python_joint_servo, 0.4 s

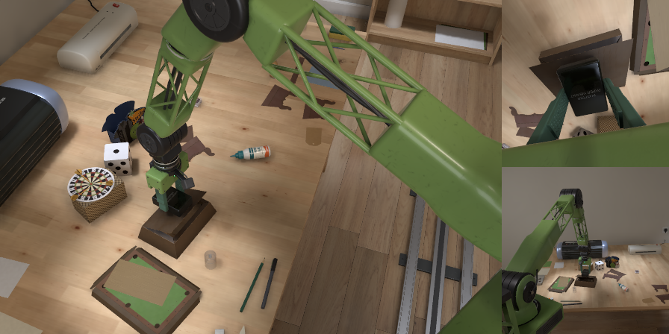R joints -14 64 95 0 21 -5, 884 205 101, 0 0 -100, -32 95 0, 60. Torso joints 864. Camera 109 617 1146, 51 -45 -73, -65 -76 1
arm.servo_j([-0.243, 1.117, 1.657, 0.008, 0.366, -0.085])
arm.gripper.move(0.060)
torso.move(0.864)

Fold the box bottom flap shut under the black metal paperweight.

arm.servo_j([-0.242, 1.149, 1.661, 0.008, 0.331, -0.087])
arm.gripper.move(0.050)
